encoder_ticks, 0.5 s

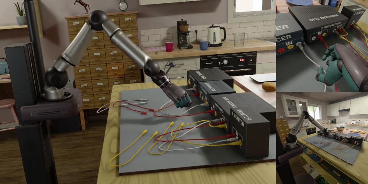R joints -4 42 -24 93 35 8 23, 670 -133 60, 31 27 -91, 58 -81 -4, 11, tips 18 28 107, 18 66 108, 6 43 74, -10 40 66, -21 40 59. Torso joints 706. Base. Camera 419 -1499 547, 3 96 -28, 100 -5 -8
1997,2530,1780,3112,2444,2137,2305,11,18,28,107,18,66,108,6,43,74,-10,40,66,-21,40,59,706,0,0,2048

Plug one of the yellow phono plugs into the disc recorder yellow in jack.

2521,2547,2228,3071,2532,2179,1713,11,17,28,107,17,66,108,6,43,75,-10,40,66,-21,40,59,707,0,0,2048
